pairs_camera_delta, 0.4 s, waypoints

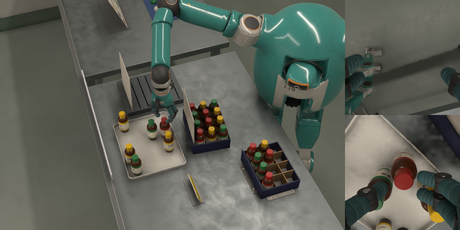R -37 5 1981, 3 66 75, 89 32 -32, 33, tips 0 -26 145, 12 25 146, -12 24 147. L 961 1 1721, 4 66 75, -9 75 -65, 90, tips 0 54 146, 12 -53 147, -12 -53 147. Base. Camera 1619, -4 -66 -75

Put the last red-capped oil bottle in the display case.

R: position x=+1 y=+14 z=+17 grip=+1 thumb thumb_x=+0 thumb_y=+0 thumb_z=+0 index index_x=+0 index_y=+0 index_z=+0 middle middle_x=+0 middle_y=+1 middle_z=+0 | L: position x=+0 y=+0 z=+0 rotation rx=+0.0 ry=+0.0 rz=+0.0
